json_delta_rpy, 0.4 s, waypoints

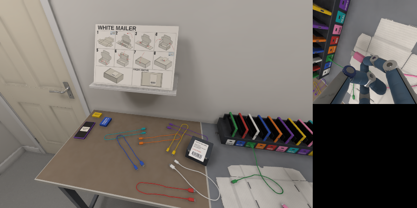R 415 -477 154, 48 -3 -88, -87 10 -48, 11, tips 0 27 99, 6 1 144, -6 3 144. Base. Camera 26 165 719, 79 13 -60, 17 -99 0

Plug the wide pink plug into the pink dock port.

{"arm": {"position": {"x": 79.4, "y": 4.4, "z": -45.9}, "rotation": {"roll": -1.2, "pitch": -2.7, "yaw": -3.2}, "grip": 0.05, "thumb": {"thumb_x": 0.0, "thumb_y": 0.7, "thumb_z": 0.4}, "index": {"index_x": -8.4, "index_y": -1.2, "index_z": -4.8}, "middle": {"middle_x": 9.0, "middle_y": -2.5, "middle_z": -6.1}}, "base": {"forward": 0.5, "left": -0.1, "turn_left": 0.1}}
